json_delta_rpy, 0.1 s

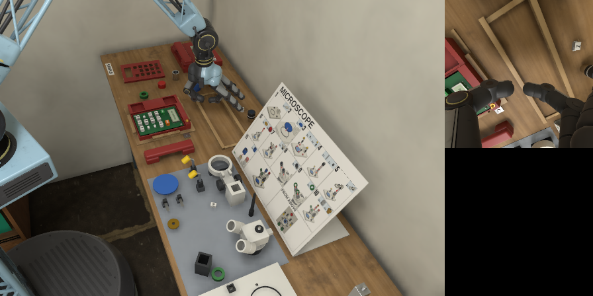R 755 -53 77, 10 1 -100, 58 -82 4, 13, tips 0 -20 158, 30 124 157, 0 16 160, -30 124 157. Base. Camera 21 -802 933, 51 46 -72, 70 -71 5

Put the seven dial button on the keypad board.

{"arm": {"position": {"x": 11.8, "y": -5.7, "z": -1.0}, "rotation": {"roll": 0.3, "pitch": -0.3, "yaw": -7.9}}}
